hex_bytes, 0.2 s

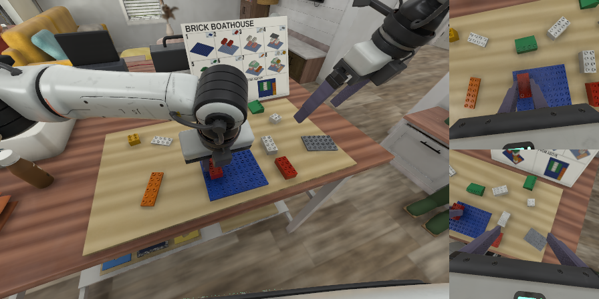R 243 246 359, -17 94 30, 87 0 50, 128. L -29 354 263, -10 94 32, 95 0 30, 30. Base. Camera 401, 0 75 66, 100 0 0

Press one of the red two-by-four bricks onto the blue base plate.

8008008008008008000007F67FD7FF800800800FFF800800800
